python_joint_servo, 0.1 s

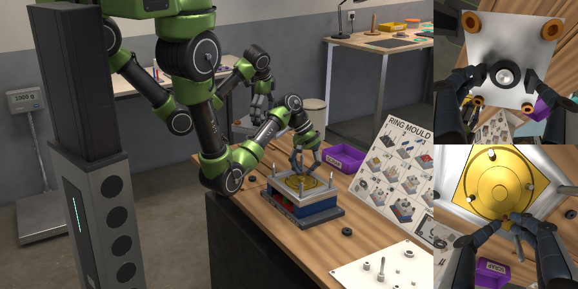R joints -5 9 108 -35 -99 -120, 529 -235 929, 0 6 -100, -42 91 5, 14, tips 0 -16 146, 12 15 147, -12 15 147. L joints -26 30 99 -22 -100 -149, 592 13 1050, -10 -2 -99, 96 25 -10, 90, tips 0 50 145, 12 -57 147, -12 -57 147. Torso joints 661. Base. Camera -516 -1028 1611, 59 70 -41, 75 -66 -5
right.servo_j([-0.089, 0.150, 1.888, -0.603, -1.733, -2.096])
right.gripper.move(0.014)
right.move_thumb(0.000, -0.016, 0.146)
right.move_index(0.012, 0.015, 0.147)
right.move_middle(-0.012, 0.015, 0.147)
left.servo_j([-0.446, 0.523, 1.725, -0.380, -1.752, -2.609])
left.gripper.move(0.090)
left.move_thumb(0.000, 0.050, 0.145)
left.move_index(0.012, -0.057, 0.147)
left.move_middle(-0.012, -0.057, 0.147)
torso.move(0.661)
base.move(0.000, 0.000, 0.000)

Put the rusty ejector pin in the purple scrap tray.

right.servo_j([-0.089, 0.148, 1.891, -0.604, -1.733, -2.097])
left.servo_j([-0.447, 0.529, 1.734, -0.381, -1.767, -2.615])
left.gripper.move(0.076)
left.move_thumb(0.000, 0.003, 0.133)
left.move_index(0.012, -0.014, 0.142)
left.move_middle(-0.012, -0.014, 0.142)
